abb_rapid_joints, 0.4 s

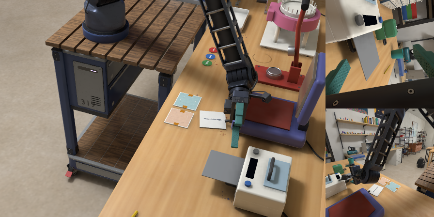R joints -58 47 9 104 -118 66 63, 651 594 113, 95 17 -25, 25 0 97, 110. Camera 1588 664 944, -74 -24 -63, -34 94 4
MoveAbsJ [-57.8,47.4,9.3,104.5,-117.6,66.0,63.1], vmax, fine, tool0;
g_MoveTo 110.0;

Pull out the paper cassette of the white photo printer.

MoveAbsJ [-56.7,51.2,8.1,97.2,-116.2,64.8,59.4], vmax, fine, tool0;
